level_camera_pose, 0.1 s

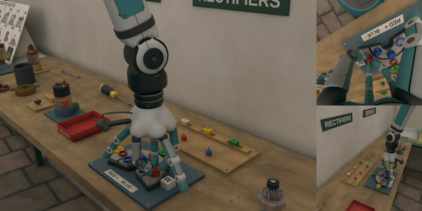R -34 437 675, 0 100 0, 63 0 78, 20, tips 0 -18 146, 108 -35 133, 10 15 146, -11 15 146, -104 -33 136. Camera 1309, -2 40 92, 100 5 0
R492609419500600500563500578020t500500500i500500500m500500500r500500500l500500500

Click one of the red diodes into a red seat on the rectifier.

R492606419500600500563500578020i503499497l493498495
